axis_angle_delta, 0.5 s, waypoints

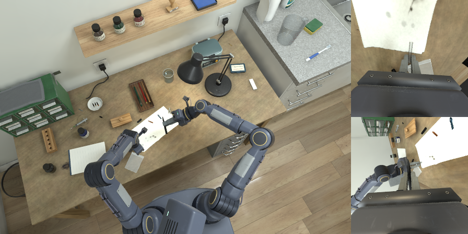R 509 -36 167, 2 87 -50, -1 -50 -87, 8. L 466 154 0, 0 0 -100, -89 -46 0, 8. Base. Camera 27 13 1416, 37 -8 -92, -25 -97 -2

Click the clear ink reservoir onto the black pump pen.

right position: 0.1 1.6 0.0; rotation: 0.06 0.17 0.98 0.5; gripper: 0.0
left position: 0.0 0.0 1.4; rotation: -0.60 0.32 0.73 0.7; gripper: 0.0
base: 0.0 0.0 0.0
